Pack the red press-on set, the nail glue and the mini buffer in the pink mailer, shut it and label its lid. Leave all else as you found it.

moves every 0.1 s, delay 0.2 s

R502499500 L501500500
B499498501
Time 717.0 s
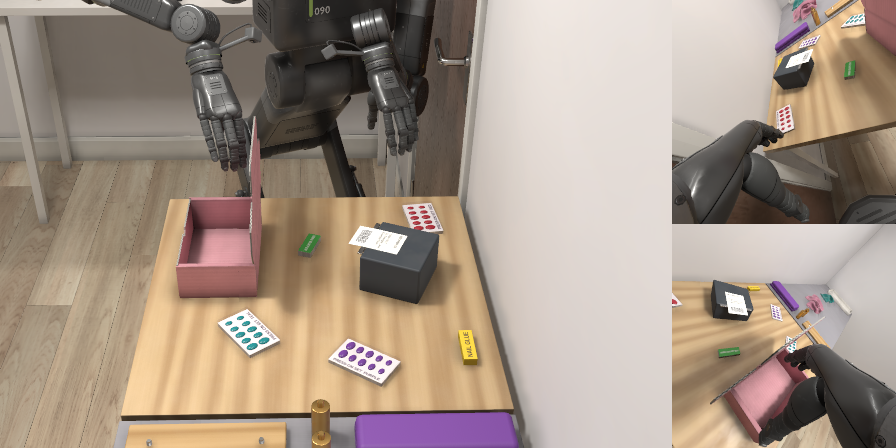C535 R449703604500600500539500408096t515488623i521606624m504606625r487607622l472604602e371640664 L522727657500600500461500592096t515512623i521394624m504394625r487393622l472396602e539736725

B496494504
R500500499 B493487507
B490480511
B486473514
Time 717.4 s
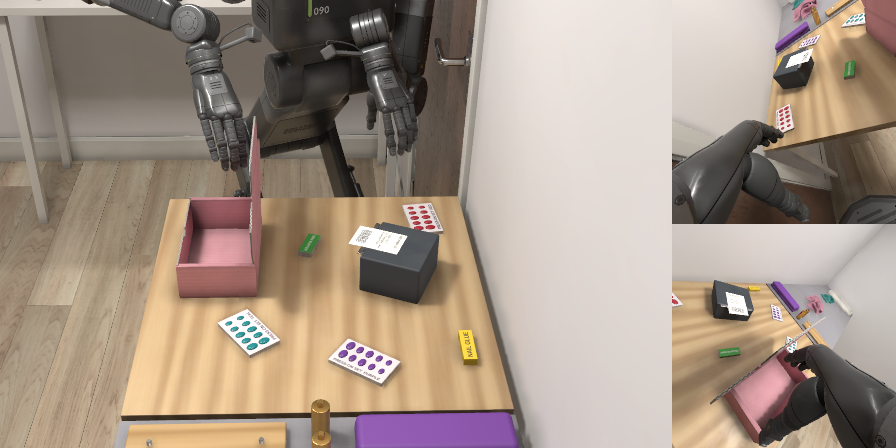C535 R447703603500600500540500409096t515488623i521606624m504606625r487607622l472604602e369639663 L520727657500600500459500591096t515512623i521394624m504394625r487393622l472396602e536736726

B482467517
B480461520
R500499501 B478457523
B475452526
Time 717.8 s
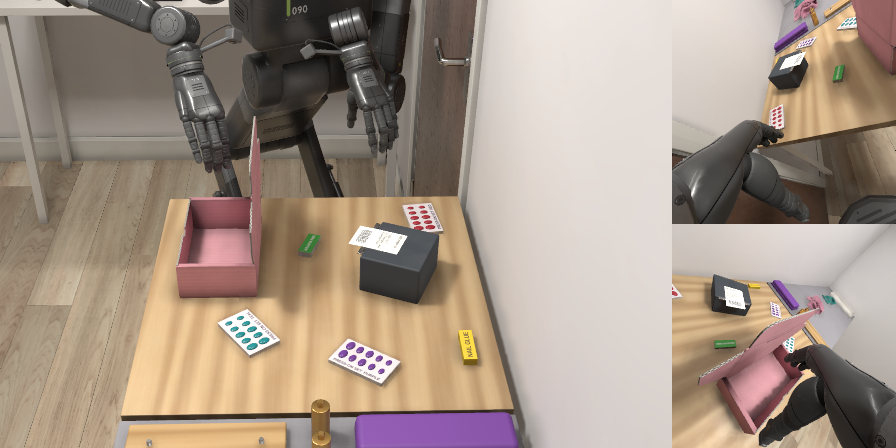C535 R438703602500600500545500411096t515488623i521606624m504606625r487607622l472604602e357639658 L508727660500600500455500589096t515512623i521394624m504394625r487393622l472396602e521736729

B473448529
B472444530
B471441531
B469439532
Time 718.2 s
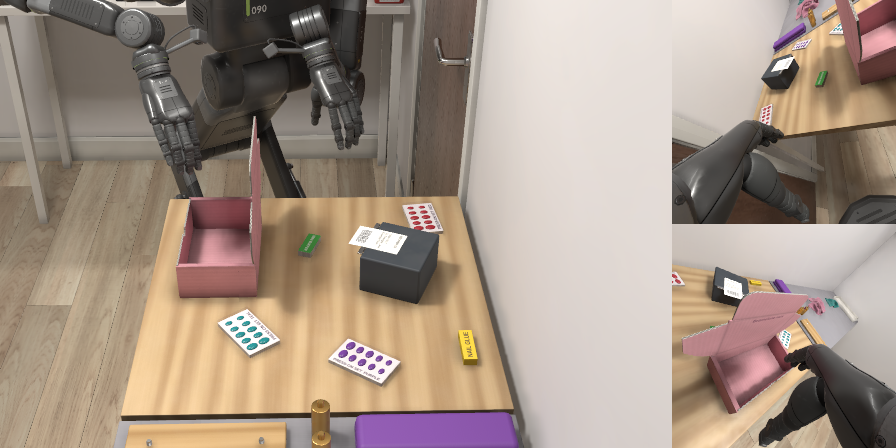C535 R423703600500600500552500415096t515488623i521606624m504606625r487607622l472604602e338640648 L488727663500600500448500585096t515512623i521394624m504394625r487393622l472396602e495736733

B468437534
B468437534
B468437534
B469438533
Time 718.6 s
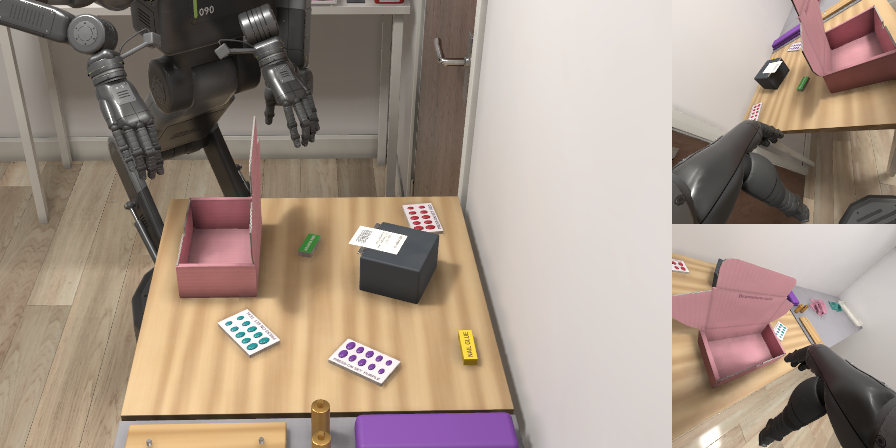C535 R406703595500600500560500420096t515488623i521606624m504606625r487607622l472604602e316640634 L464727664500600500439500580096t515512623i521394624m504394625r487393622l472396602e464736734

B469438533
B471442531
B472445530
B473449528
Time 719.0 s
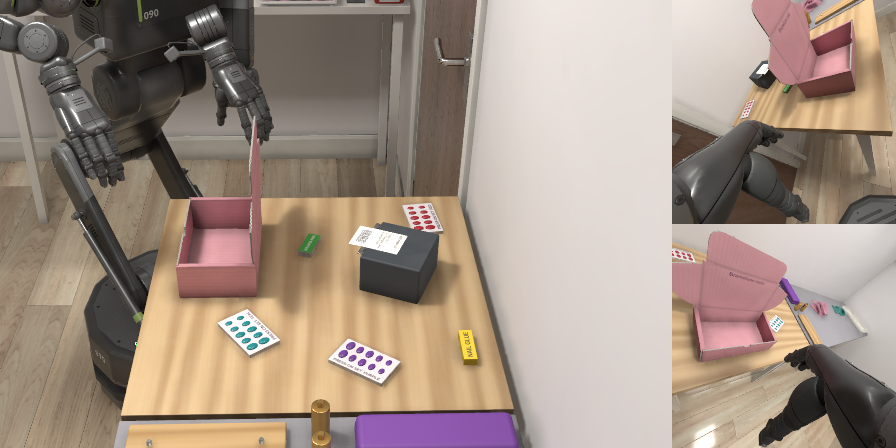C535 R389703588500600500568500427096t515488623i521606624m504606625r487607622l472604602e296640619 L441727663500600500432500573096t515512623i521394624m504394625r487393622l472396602e434736733

B475452526
B478456523
B481462520
B483468517
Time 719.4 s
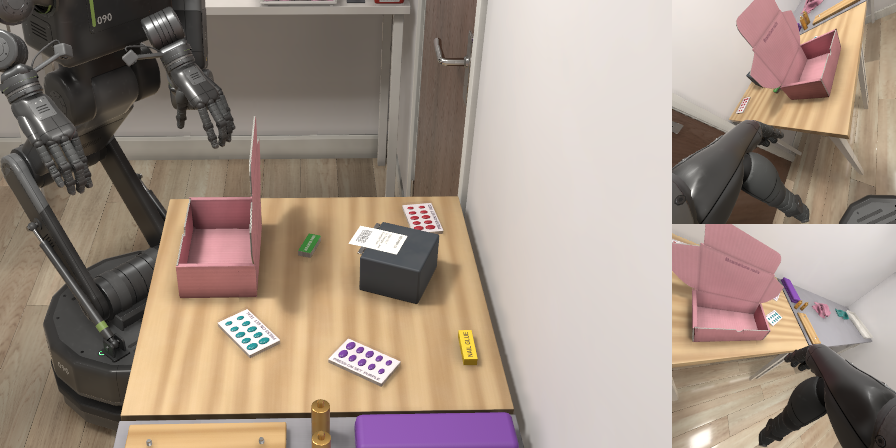C535 R377703582500600500574500432096t515488623i521606624m504606625r487607622l472604602e282640605 L422727660500600500426500568096t515512623i521394624m504394625r487393622l472396602e410736730

B486474514
B489480511
B493487507
B496493504
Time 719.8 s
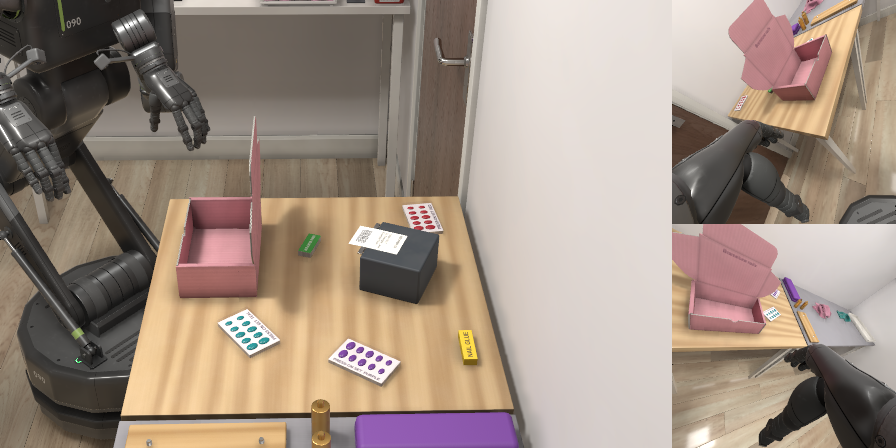C535 R370703578501600500577500436096t515488623i521606624m504606625r487607622l472604602e274640596 L412727658500600500423500564096t515512623i521394624m504394625r487393622l472396602e396736727

hold
hold
hold
hold
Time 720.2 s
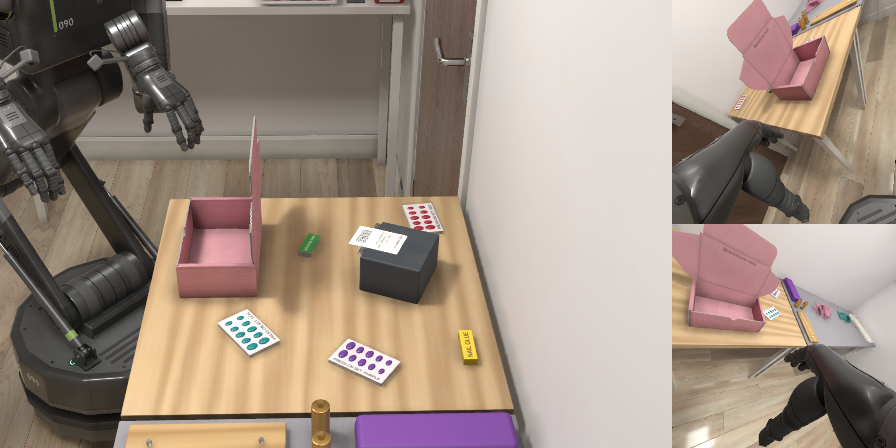C535 R369703577500600500577500436096t515488623i521606624m504606625r487607622l472604602e273640595 L411727658500600500423500564096t515512623i521394624m504394625r487393622l472396602e394736727

hold
hold
R502499502501500499500
R505499505503501498500
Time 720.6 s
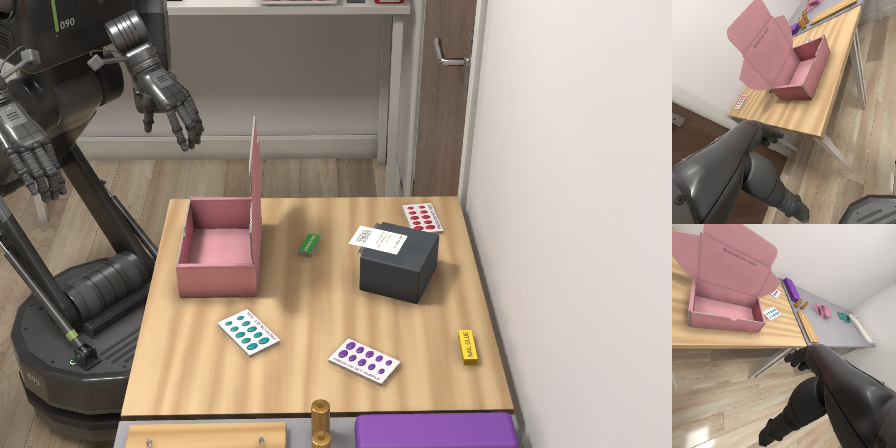C535 R369703577500600500577500436096t515488623i521606624m504606625r487607622l472604602e273640595 L410727658500600500423500564096t515512623i521394624m504394625r487393622l472396602e394736726

R507498508507503496500
R510498512510505493500e500503500
R513496515514506491500e498500501
R516494519517508489500e499502500
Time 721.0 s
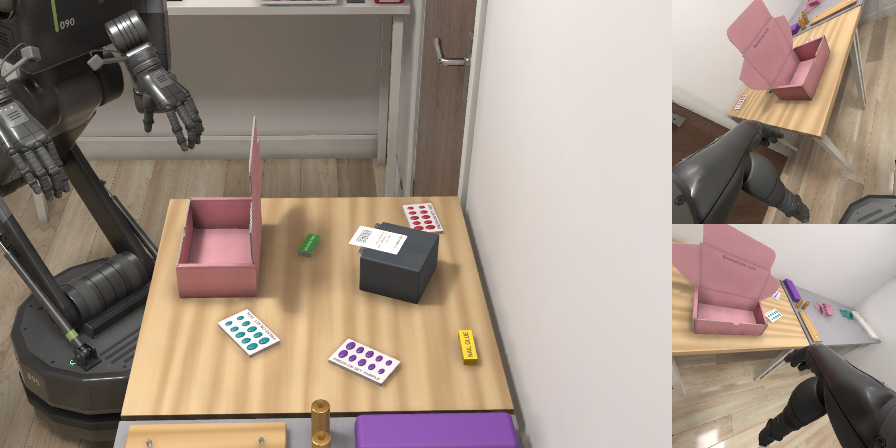C535 R372703581508599510574501433096t515488623i521606624m504606625r487607622l472604602e272641595 L410727658500600500423500564096t515512623i521394624m504394625r487393622l472396602e394736727

R519490521521510487500e498504500
R521486523525511485500e496504501
R523482524529513483500e497506501
R526476524533515482500e498507500
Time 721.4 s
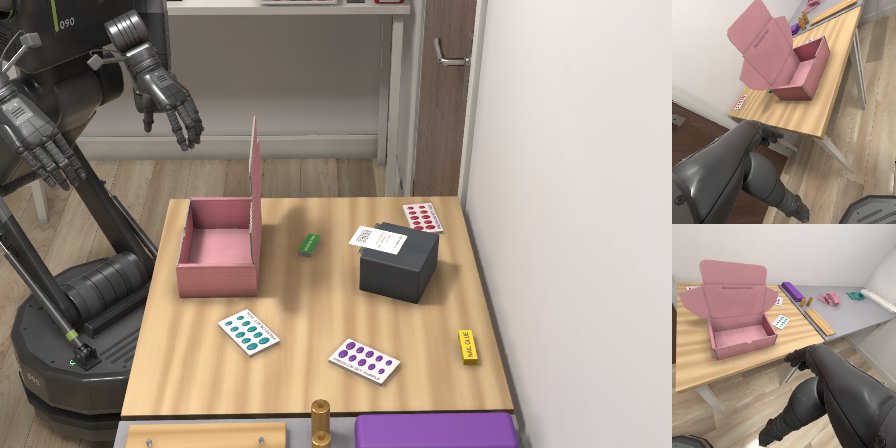C535 R380698591530588537565510424096t515488623i521606624m504606625r487607622l472604602e272642595 L410727658500600500423500564096t515512623i521394624m504394625r487393622l472396602e394736727

R527470522536516481500e498507500
R527464519540518480500
R526458514544519480500
R524454508548519480500
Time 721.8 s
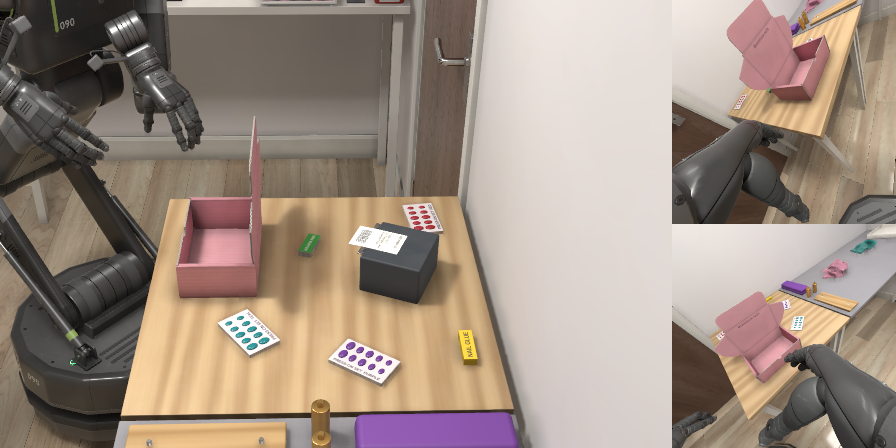C535 R392684600562547563552535422096t515488623i521606624m504606625r487607622l472604602e271645595 L410727658500600500423500564096t515512623i521394624m504394625r487393622l472396602e394737726

R522450500551519480500
R519448491555520480500
R516450482558520481500
R511455473561519481500
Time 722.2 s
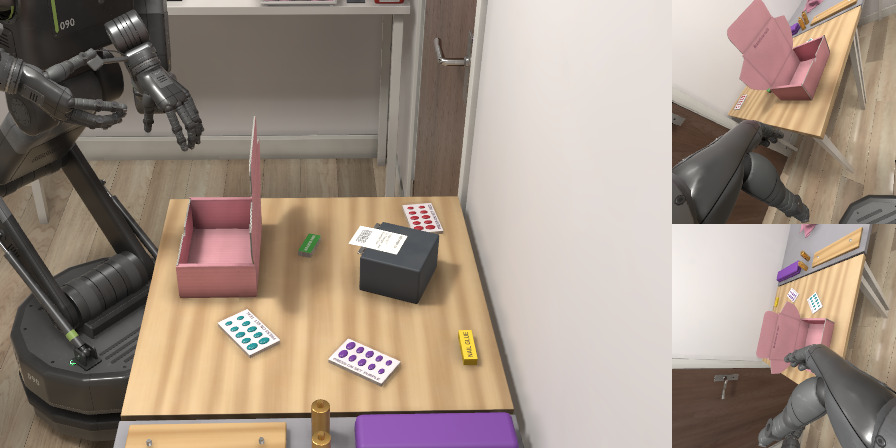C535 R399664599582488556548566443096t515488623i521606624m504606625r487607622l472604602e271649595 L410727658500600500423500564096t515512623i521394624m504394625r487393622l472396602e394736726

R507460465563518481500
R503468458565518481500
R499480455566517481500
R496492453567517481500
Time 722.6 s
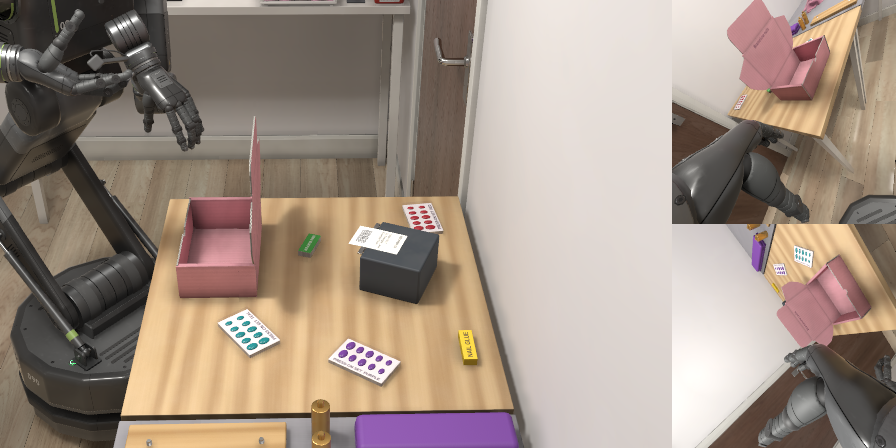C535 R401644580577437489564577504096t515488623i521606624m504606625r487607622l472604602e272654594 L410727658500600500423500564096t515512623i521394624m504394625r487393622l472396602e394736726

R494503455567516481500
R493516458567516482500e506510495
R492527464567517483500e508508494
R493534473566517484500e509507494
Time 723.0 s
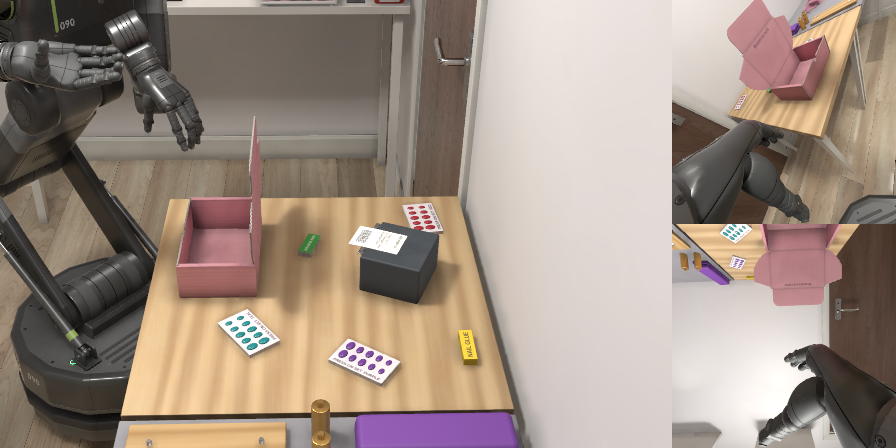C535 R397648560551464422586532541096t515488623i521606624m504606625r487607622l472604602e274659592 L410727658500600500423500564096t515512623i521394624m504394625r487393622l472396602e394736727

R495539483563517484500e510507493
R497539492560518485500
R503533501557518486500
R516513508550514486500e529514486
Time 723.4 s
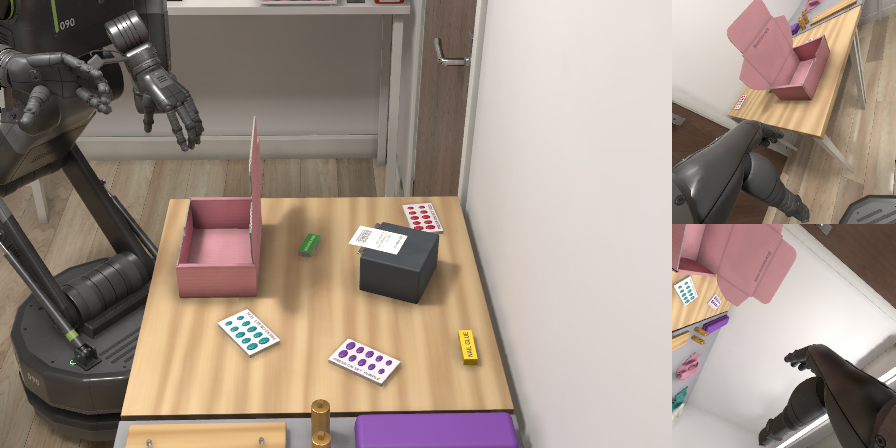C535 R393667553528533410595479522096t515488623i521606624m504606625r487607622l472604602e279662589 L410727658500600500423500564096t515512623i521394624m504394625r487393622l472396602e394737726

R531485512537508485500e540512483
R540465516527503486500e548508482
R542458522522499488500e550504483
R539458527520497491500e549498486
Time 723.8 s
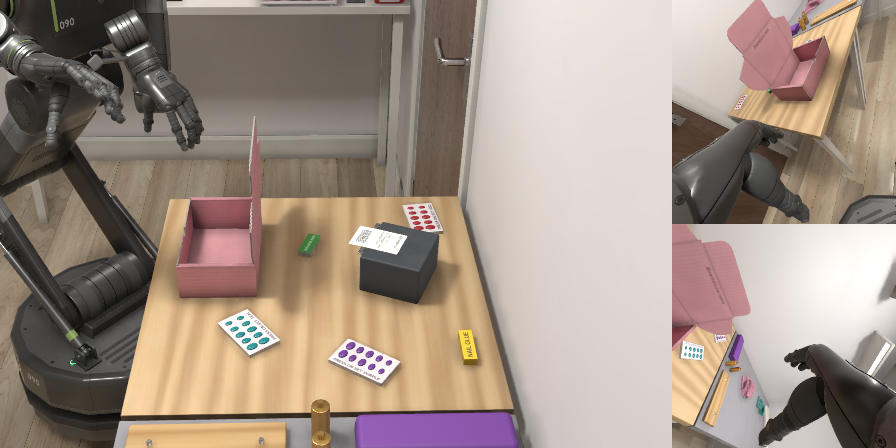C535 R403664557529566431590457497096t515488623i521606624m504606625r487607622l472604602e294667582 L410727658500600500423500564096t515512623i521394624m504394625r487393622l472396602e394736727

R532471528523499495500e546492490
R522493524528505501500e539489494
R511517516530511508500e530490497
R502525510528514511500e521492498
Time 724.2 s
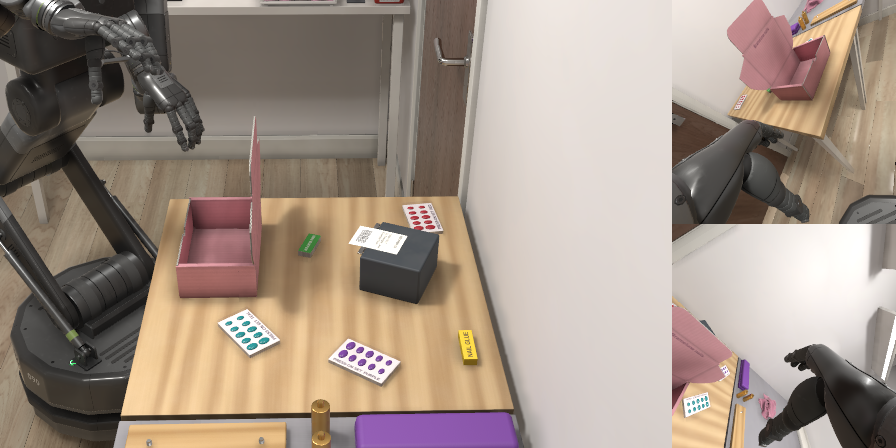C535 R417654569534583457587454481096t515488623i521606624m504606625r487607622l472604602e314664578 L411727658500600500423500564096t515512623i521394624m504394625r487393622l472396602e394736726

R497526509524515512500e516491499
R496521509519514512500e514491499
R496515509515513510500e513491500
R496513508513511509500e511494500
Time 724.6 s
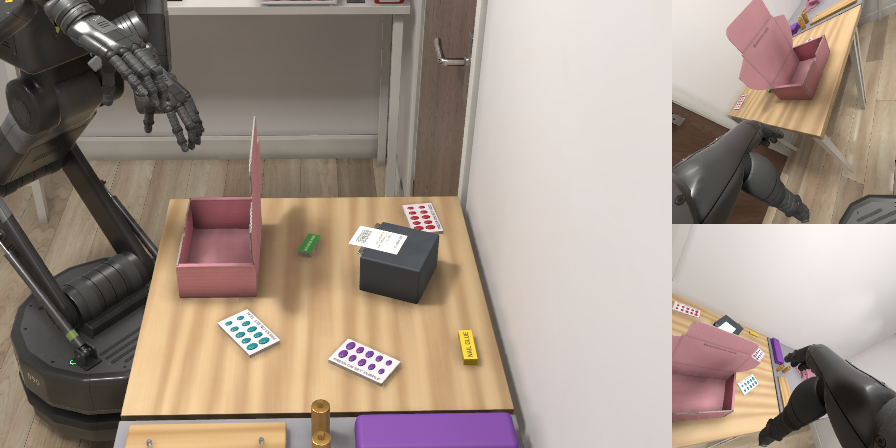C535 R416665573514598484585480452096t515488623i521606624m504606625r487607622l472604602e321661577 L410727658500600500423500564096t515512623i521394624m504394625r487393622l472396602e394736726

R495509506510510508500e508494500
R496506505507507506500e506496500
R497503504504505504500e503498500
R499501503502503502500e502498500
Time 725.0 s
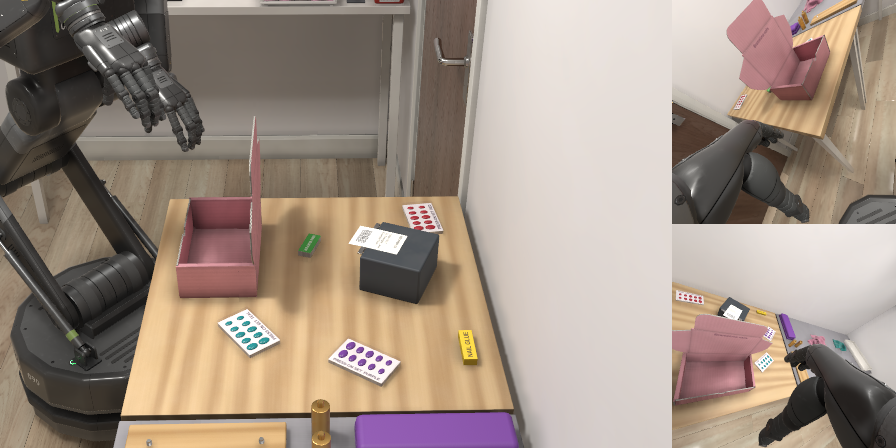C535 R413669576502600498578497438096t515488623i521606624m504606625r487607622l472604602e325658577 L411727658500600500423500564096t515512623i521394624m504394625r487393622l472396602e394736726

hold
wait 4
R501498502
hold
hold
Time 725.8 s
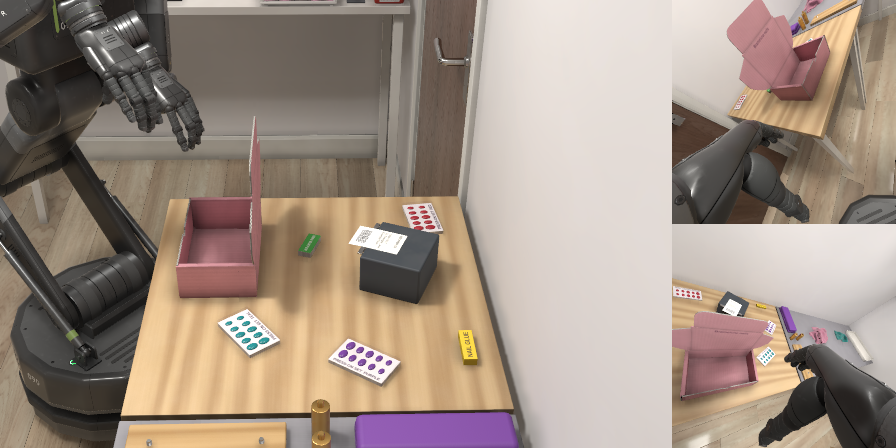C535 R413670577500600500577500436096t515488623i521606624m504606625r487607622l472604602e326658577 L411727658500600500423500564096t515512623i521394624m504394625r487393622l472396602e394736726

hold
L514492501496502498500e522499504
L529483501493505495500e546496508
L544475503490507494500e556493510
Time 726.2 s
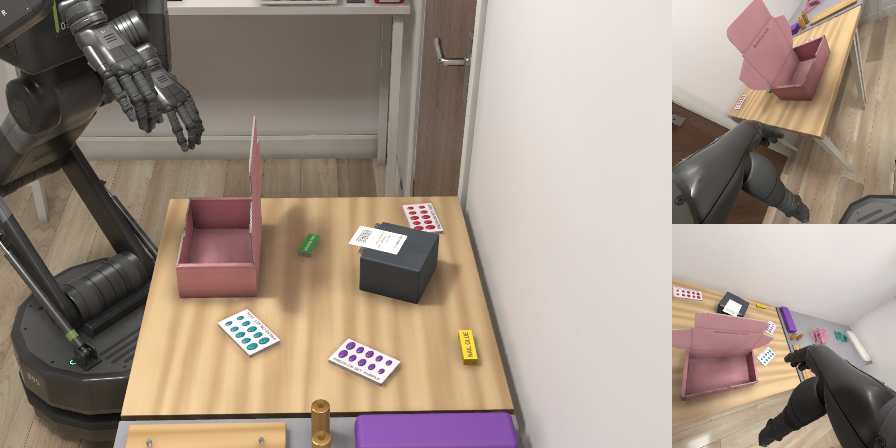C535 R413669577501600500577500436096t515488623i521606624m504606625r487607622l472604602e326658577 L412727657501600499423501564096t515512623i521394624m504394625r487393622l472396602e397736727

L551471504490508495500e546493510
L554470506491507496500e550488511
L554469508493505497500e561480515
L555470510496502499500e556477513
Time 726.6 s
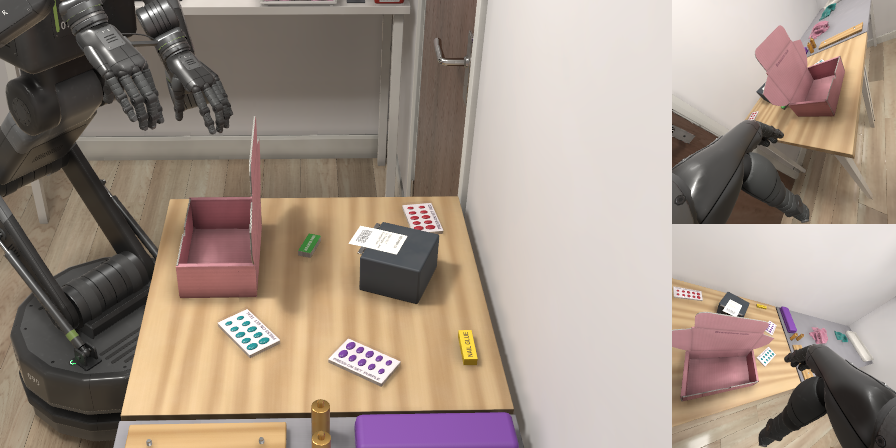C535 R413670577500600500577500436096t515488623i521606624m504606625r487607622l472604602e326658577 L432716658507599485431516571096t515512623i521394624m504394625r487393622l472396602e418733731

L557471512499500501500e543477505
L555472511501499501500
L555472511502498500500
L553469511504497500500
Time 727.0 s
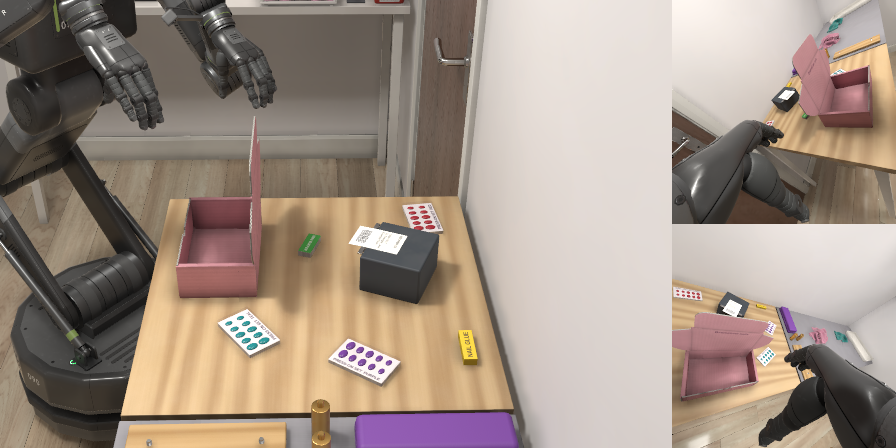C535 R413670577500600500577500436096t515488623i521606624m504606625r487607622l472604602e326658577 L455704661507598483432517571096t515512623i521394624m504394625r487393622l472396602e438724733

L552466512506496501500e545460500
L550463512507495503500e554446511
L548462513508493504500e553437519
L541465513508493505500e540441517
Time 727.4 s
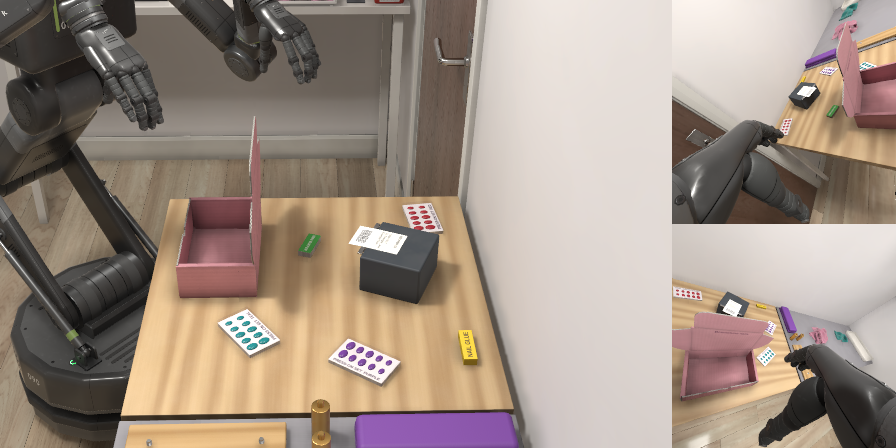C535 R413670577500600500577500436096t515488623i521606624m504606625r487607622l472604602e326658577 L476691666505599491428510569096t515512623i521394624m504394625r487393622l472396602e455708733

L532472511506495504500e527452513
L518483506503497502500e514472507
L506493503501499501500
hold
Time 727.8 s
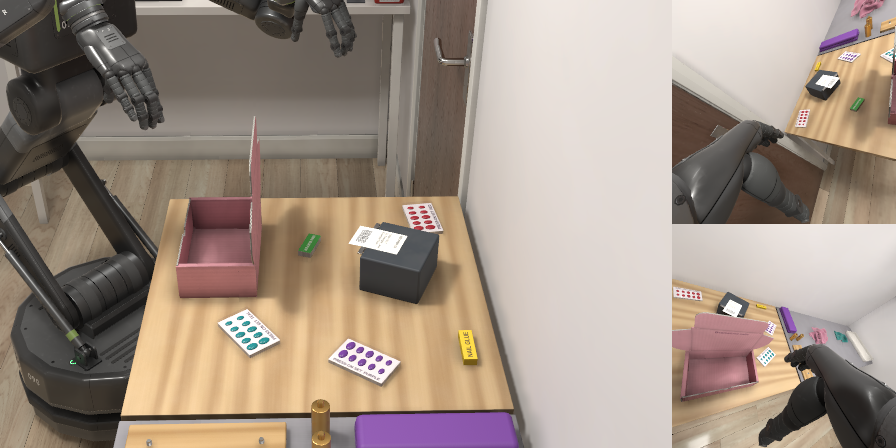C535 R413670577500600500577500436096t515488623i521606624m504606625r487607622l472604602e326658577 L490680670500600500423500564096t515512623i521394624m504394625r487393622l472396602e468689739

hold
hold
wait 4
L499498501e503494506
Le507485516
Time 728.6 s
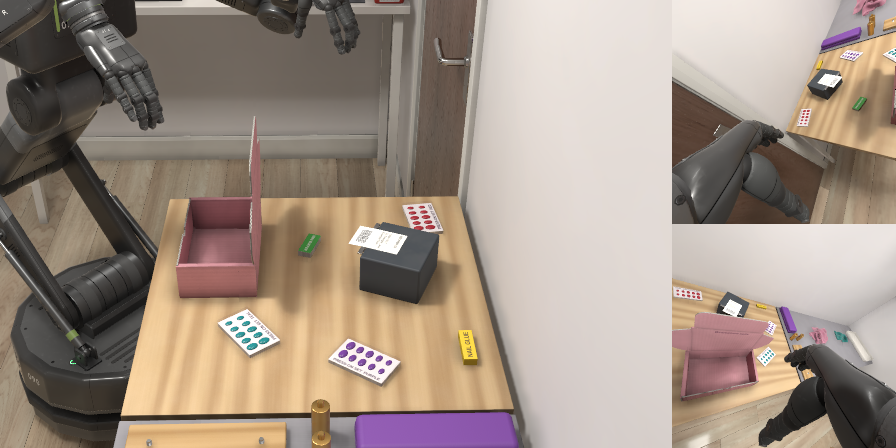C535 R413670577500600500577500436096t515488623i521606624m504606625r487607622l472604602e326657577 L490680670500600500423500564096t515512623i521394624m504394625r487393622l472396602e468688739

Le509477523
Le509474525
Le507473524
Le506473522
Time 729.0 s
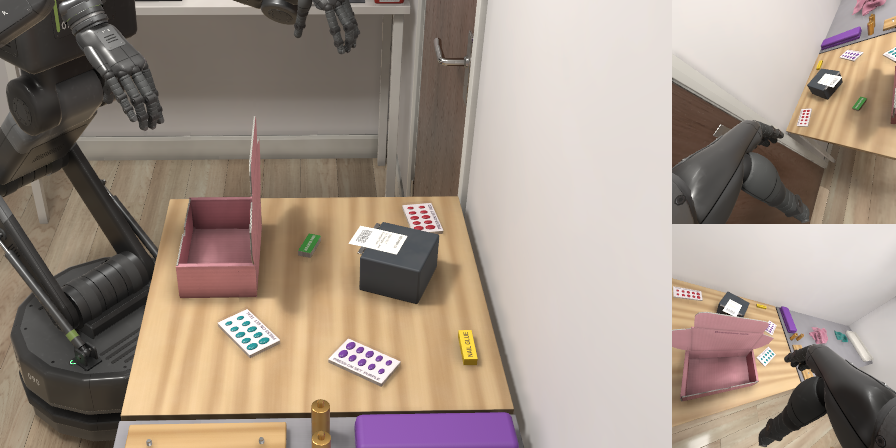C535 R413670577500600500577500436096t515488623i521606624m504606625r487607622l472604602e326658577 L490679670500600500423500564096t515512623i521394624m504394625r487393622l472396602e471680746

Le504472520
L499500501e503474518
Le501483511
hold
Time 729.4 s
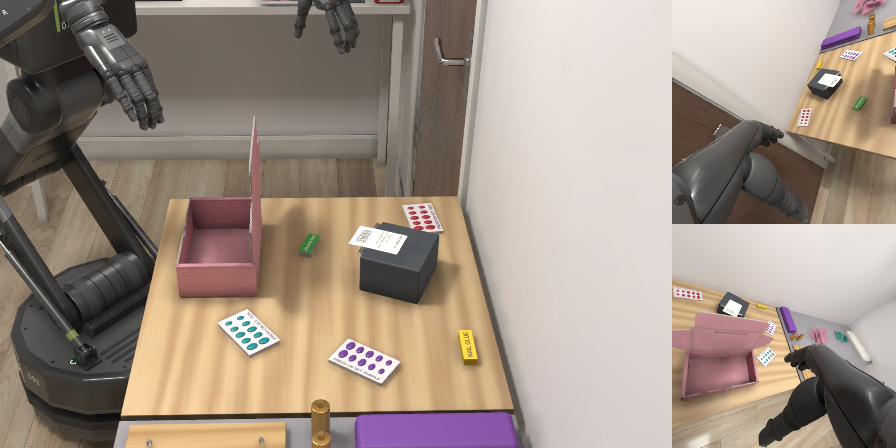C535 R413669577500600500577500436096t515488623i521606624m504606625r487607622l472604602e326657577 L490679670500600500423500564096t515512623i521394624m504394625r487393622l472396602e473669755

hold
hold
hold
hold
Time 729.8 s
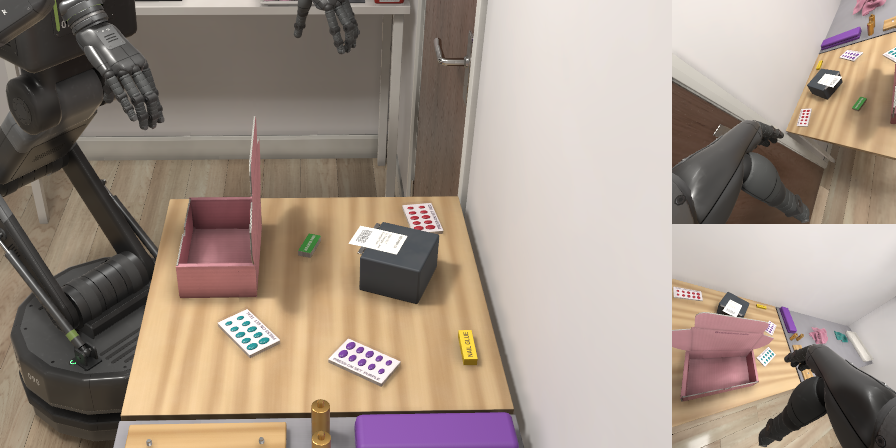C535 R413670577500600500577500436096t515488623i521606624m504606625r487607622l472604602e326657577 L490680670500600500423500564096t515512623i521394624m504394625r487393622l472396602e473668756

B501498502
B503491506
B507480513
B511470519
B515461525
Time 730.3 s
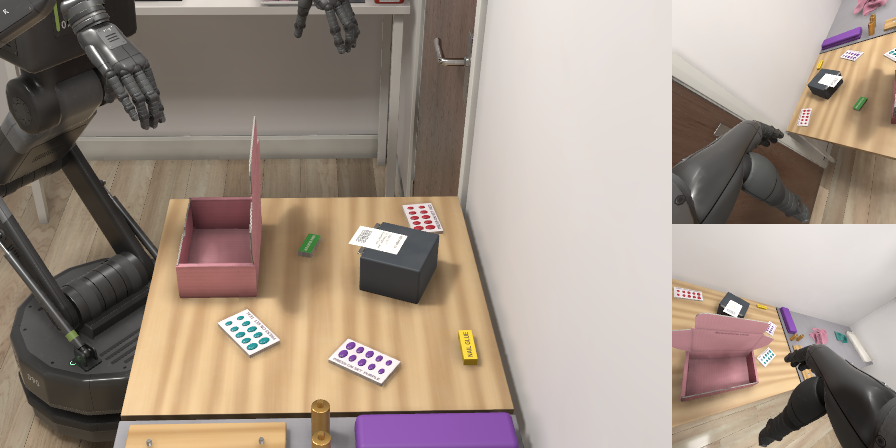C535 R415669577500600499578500437096t515488623i521606624m504606625r487607622l472604602e327657573 L490680670499600499422500563096t515512623i521394624m504394625r487393622l472396602e471668754

B518453530
B521447535
B523442538
B524439541
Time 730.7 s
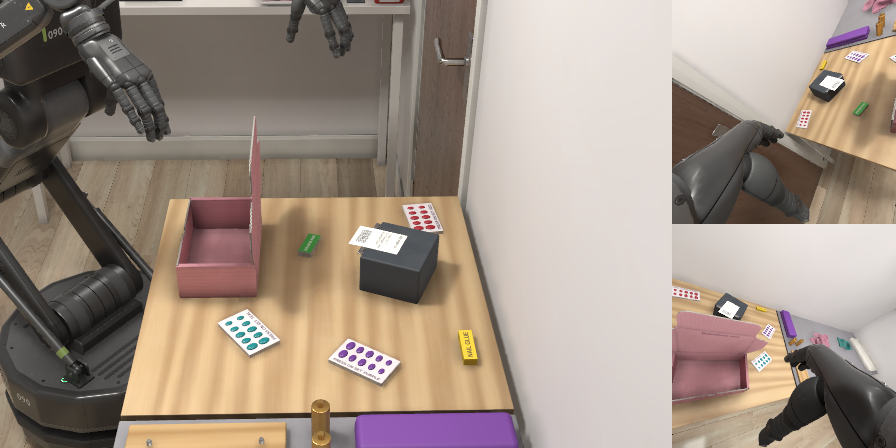C535 R419670560500600500583500445096t515488623i521606624m504606625r487607622l472604602e332657551 L485679661500600500417500555096t515512623i521394624m504394625r487393622l472396602e460668744

B524439541
B524438541
B523441539
B522444537
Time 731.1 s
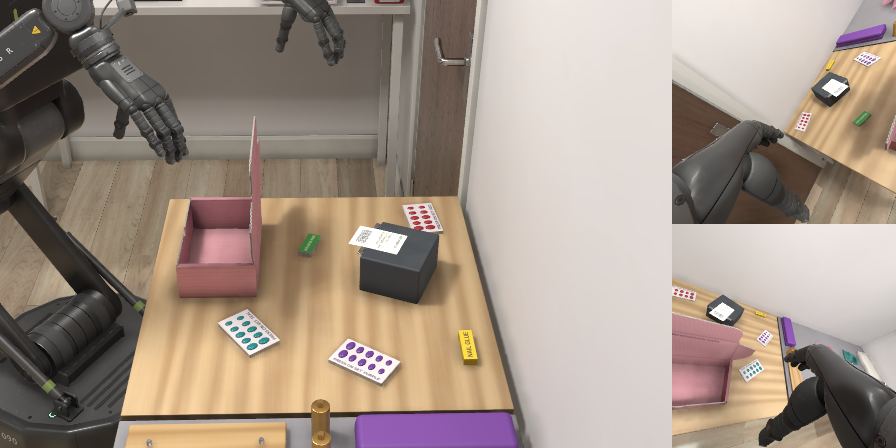C535 R427670544500600500589500454096t515488623i521606624m504606625r487607622l472604602e343657522 L482680651500600500411500546096t515512623i521394624m504394625r487393622l472396602e446668730

B520450533
B516457528
B513465523
B509474517
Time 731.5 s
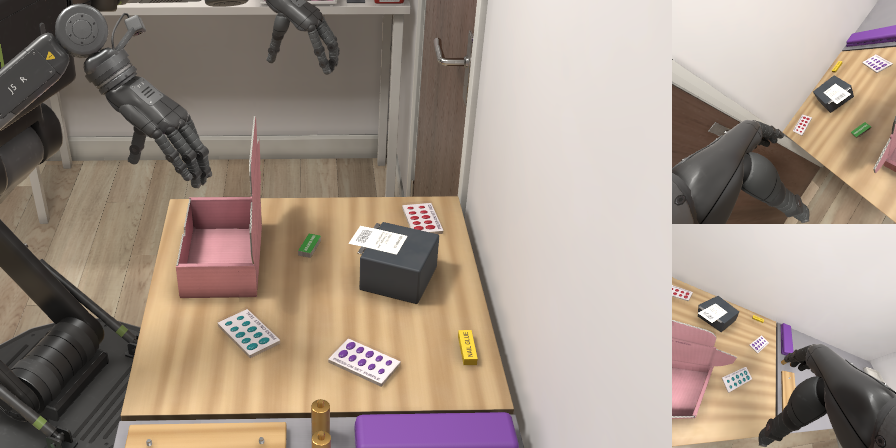C535 R438670527500600500594500465096t515488623i521606624m504606625r487607622l472604602e355657499 L480680640500600500406500535096t515512623i521394624m504394625r487393622l472396602e435668716

B506485510
hold
hold
hold
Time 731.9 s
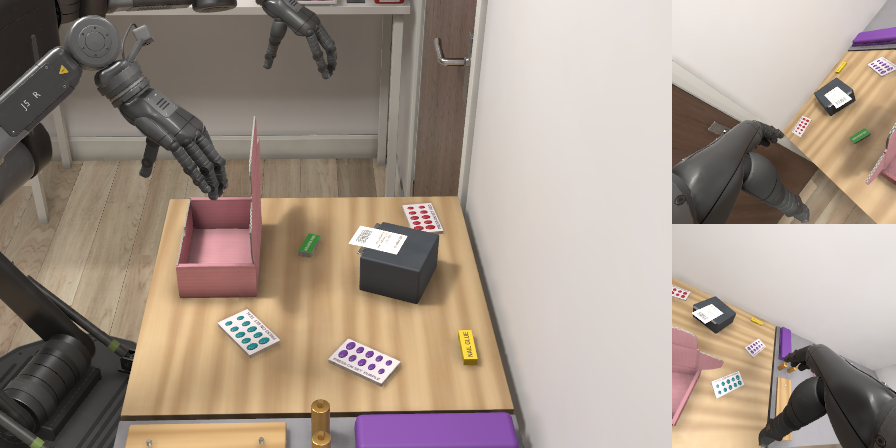C535 R441670523500600500595500468096t515488623i521606624m504606625r487607622l472604602e360657492 L479679637500600500405500532096t515512623i521394624m504394625r487393622l472396602e432668712

hold
hold
hold
hold
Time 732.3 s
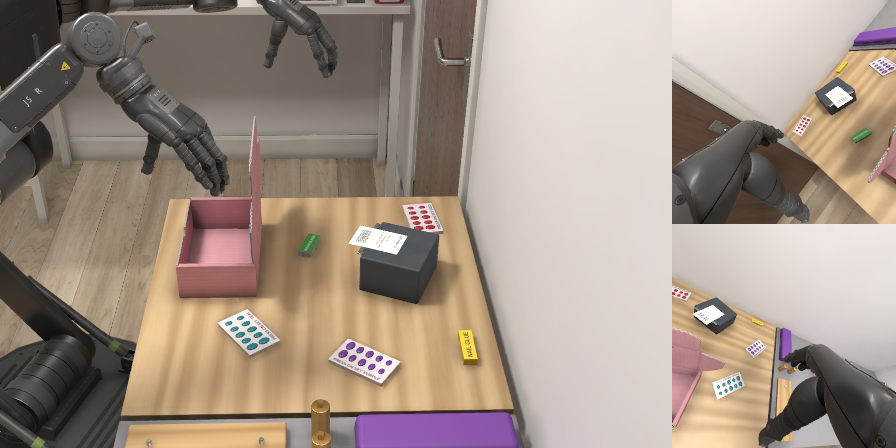C535 R441669524500600500595500468096t515488623i521606624m504606625r487607622l472604602e359657492 L479680638500600500405500532096t515512623i521394624m504394625r487393622l472396602e433668712

hold
hold
R499499501 L499500501
R499504500e503510501 L499504500e501509497
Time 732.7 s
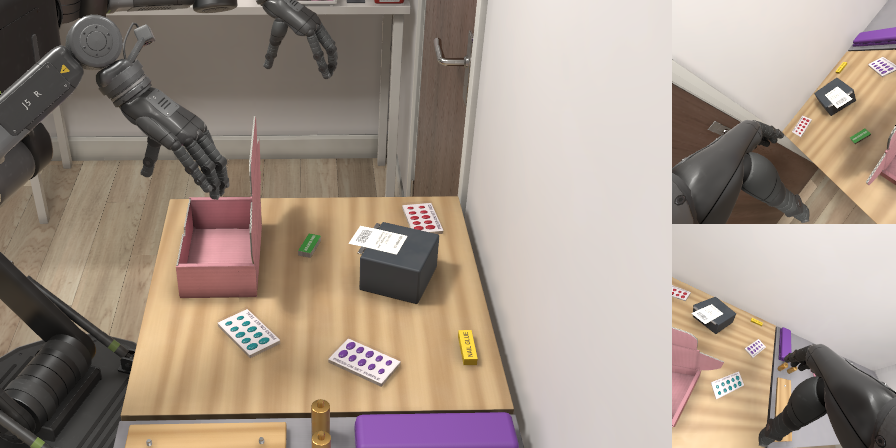C535 R441670523500600500595500468096t515488623i521606624m504606625r487607622l472604602e359657492 L479680637500600500405500532096t515512623i521394624m504394625r487393622l472396602e433668712

R500511500e507521502 L500511500e503520495
R500519500e509531501 L500519500e505529494
R500525500500500501500e509536501 L500525500500500501500e506534495
R500529500e508539500 L500529500e505536495
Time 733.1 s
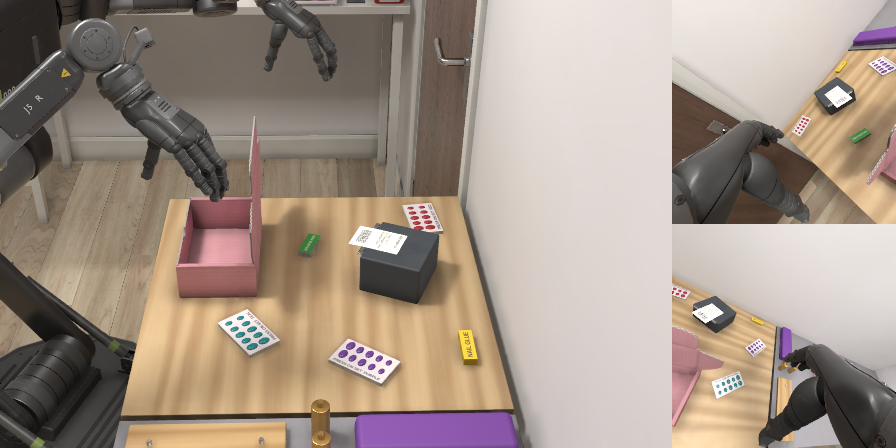C535 R441673524500600500595500468096t515488623i521606624m504606625r487607622l472604602e361665492 L479683637500600500405500532096t515512623i521394624m504394625r487393622l472396602e433675710

R500526500e508535500 L499526500e505533496
R499523500e507532499 L499524500e505531497
R499522501e507530499 L499521500e506529496
R499521501e508529499 L499520501e507528496
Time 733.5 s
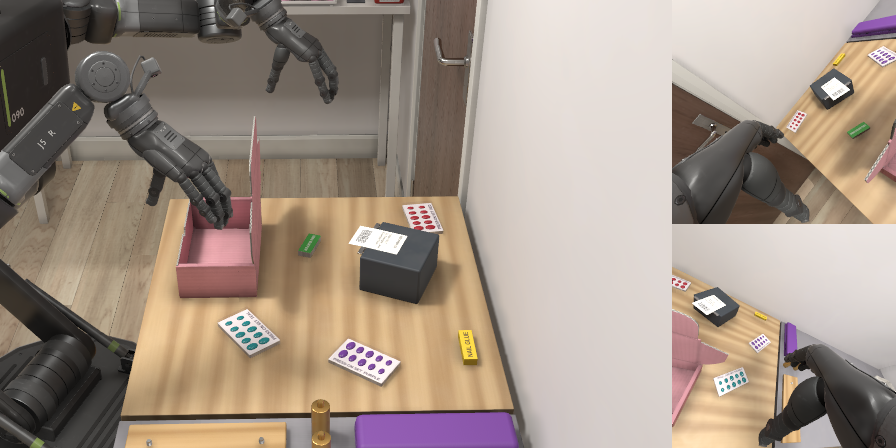C535 R442686523500600500595500468096t515488623i521606624m504606625r487607622l472604602e364679492 L480696637499600500405499532096t515512623i521394624m504394625r487393622l472396602e435689709

R499520500e509529499 L499520500e507528496
R499520500e509529499 L499521500e508528496
R499520500e510530499 L499520500e508528496
R499519501e510530499 L499520501e509528496
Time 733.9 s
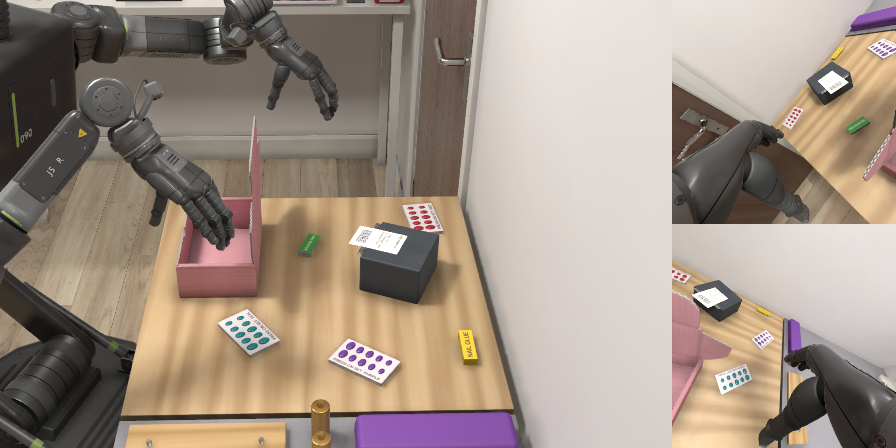C535 R442695523499600500595501468096t515488623i521606624m504606625r487607622l472604602e368692491 L480705637499600500405499532096t515512623i521394624m504394625r487393622l472396602e438701708

R498520501e511531499 L498520501e509530495
R498517501e512530499 L498517500e510529493
R498510501e514525500 L498510500e512524492
R498502501500500499500e511515501 L498502501500500499500e508514494
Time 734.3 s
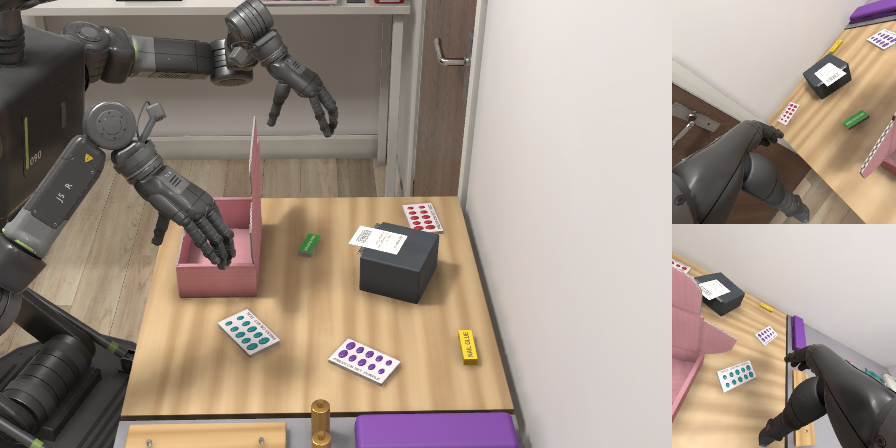C535 R442704523500600500595500468096t515488623i521606624m504606625r487607622l472604602e372704491 L480713637499600500405499532096t515512623i521394624m504394625r487393622l472396602e441713706

R497498501e505506501 L498498501e504505496
hold
hold
R500501500
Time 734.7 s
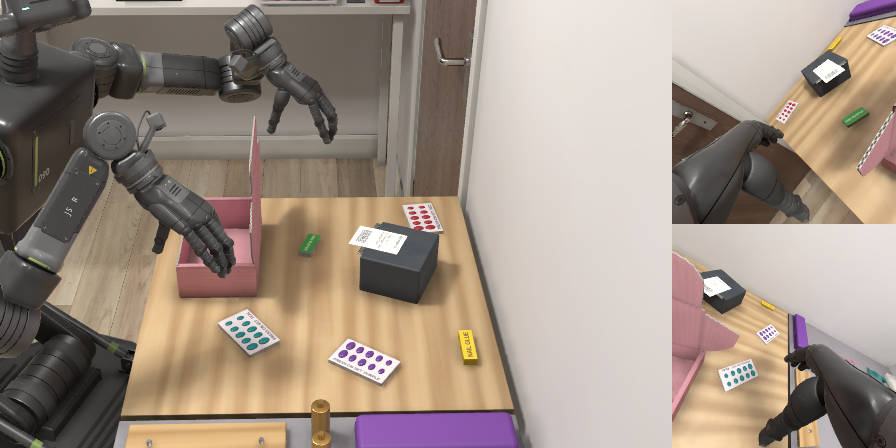C535 R441704524501600500595499468096t515488623i521606624m504606625r487607622l472604602e375707491 L479714637500600499405500532096t515512623i521394624m504394625r487393622l472396602e444716704

hold
hold
Ri499500500m500487500r500495501
Ri496500500m500461491r500472499l501485506
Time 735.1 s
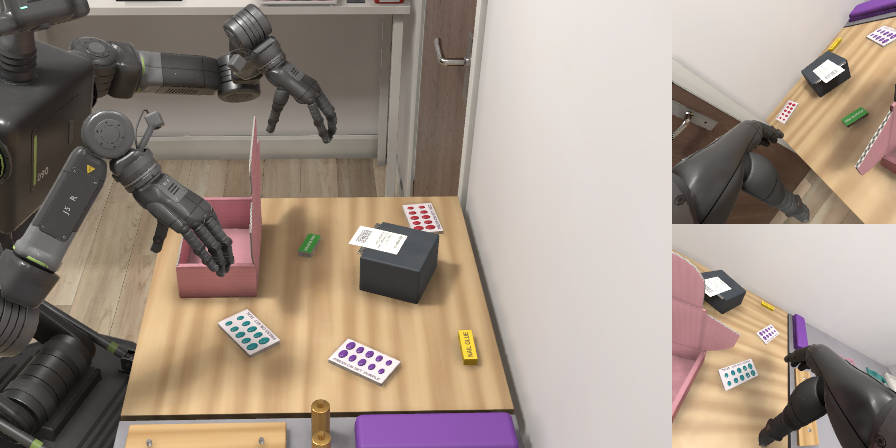C535 R441704524500600500595500468096t515488623i521606624m504606625r487607622l472604602e375707491 L479714637500600500405500532096t515512623i521394624m504394625r487393622l472396602e444716704

Ri495500500m501444468r501440477l505454502
Ri496500500m502455454r502442452l507437477
Rm502478461r505468448l506454454
Rl504483460
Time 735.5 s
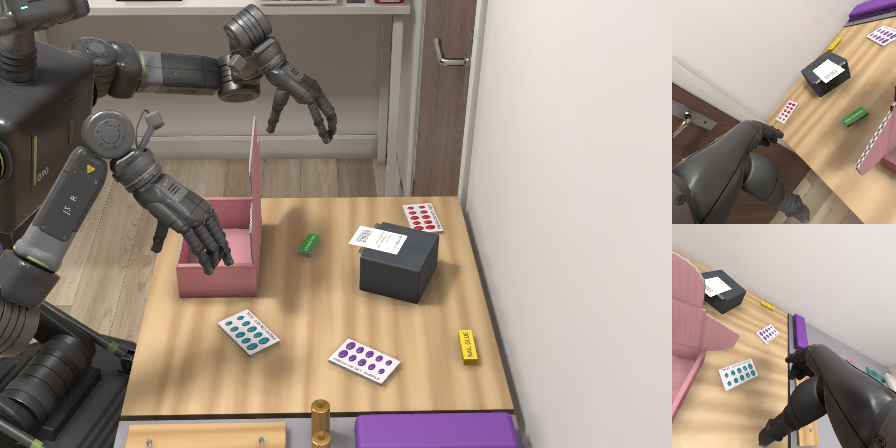C535 R441704524500600500595500468074t515488623i516605624m505549595r488547599l475556603e375707491 L479714637500600500405500532096t515512623i521394624m504394625r487393622l472396602e444716704

Rr500500489l501499481
Rm500500498l500501494
Rr500500499l500501497
Rl500501497 Li499500500m500513500r500505501
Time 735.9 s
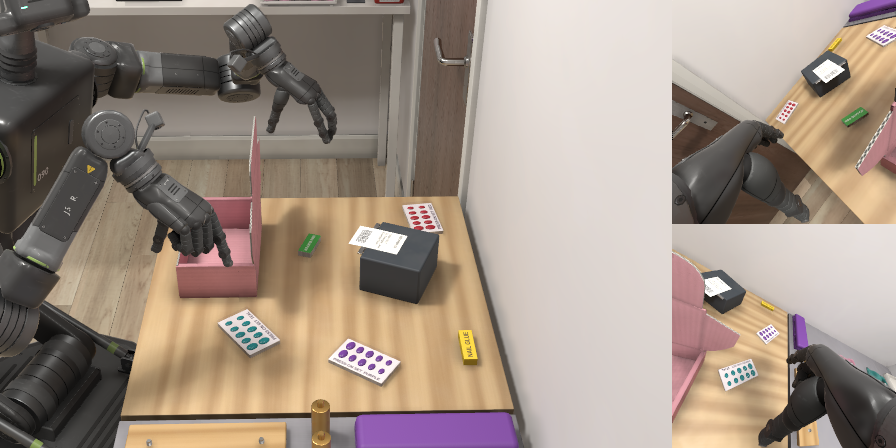C535 R441704524500600500595500468072t515488623i516605624m506544575r490540567l478538563e375707491 L479714637500600500405500532096t515512623i521394624m504394625r487393622l472396602e444716704

Rl501500498 Li497500500m500539491r500528499l501515506
Li495500500m501556468r501560477l505546502
Li495500500m502545454r502558452l507563477
Lm502522461r505532448l506546454
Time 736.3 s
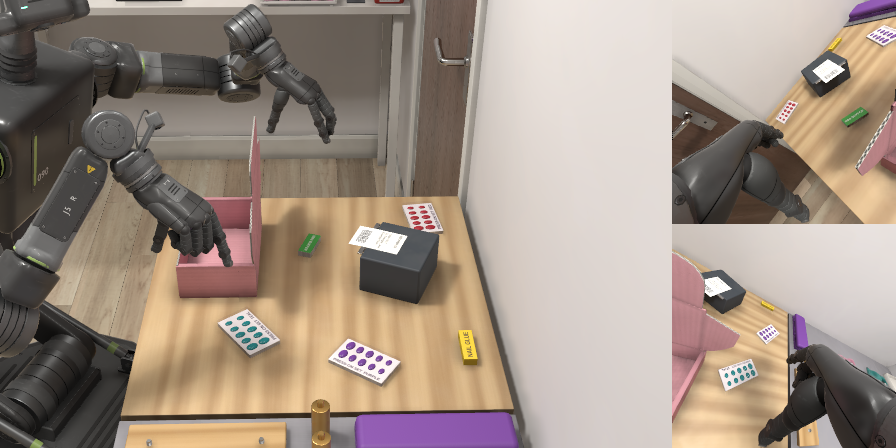C535 R441704524500600500595500468072t515488623i516605624m506544575r490540566l479539560e375707491 L479714637500600500405500532082t515512623i518395624m504435614r485428618l473416609e444716704

Lr503507469l504517460
Lr500501492l501501481
Lm500500498r500500498l500499494
Lr499500498l500499496
